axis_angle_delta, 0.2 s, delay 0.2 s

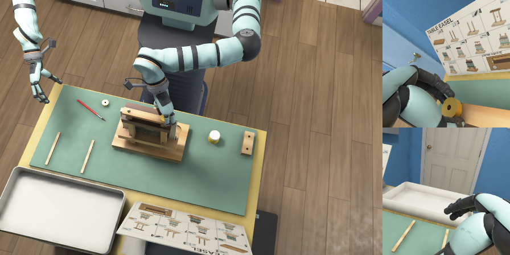R 493 -354 220, 19 59 -79, 98 -15 13, 79, tips 13 -7 104, 20 85 105, 5 85 105. L 543 63 323, 0 0 -100, -67 -74 0, 28, tips 13 -19 104, 20 -60 106, 5 -59 106. Base. Camera 1000 161 1312, -41 -1 -91, -21 97 9

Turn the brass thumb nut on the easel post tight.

right position: 0.0 0.2 0.1; rotation: -0.97 -0.18 0.18 0.1; gripper: 8.0; thumb: 0.0 0.0 0.0; index: 0.0 0.0 0.0; middle: 0.0 0.1 0.0
left position: -0.1 0.1 0.0; rotation: -0.01 0.02 -1.00 34.3; gripper: 0.8; thumb: 0.1 -1.0 -0.2; index: 0.0 0.7 -0.1; middle: 0.0 0.7 -0.2
base: 0.0 0.0 0.0
